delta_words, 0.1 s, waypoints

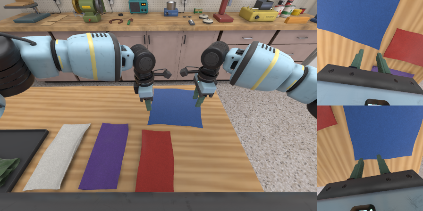R 170 395 377, -5 100 -1, -4 0 100, 39. L -42 398 359, 5 100 0, 5 -1 -100, 38. Base. Head 0 49. Camera 1356, 0 75 66, 100 0 0

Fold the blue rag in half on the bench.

R near 2 tipaway 0 L near 2 B509498500
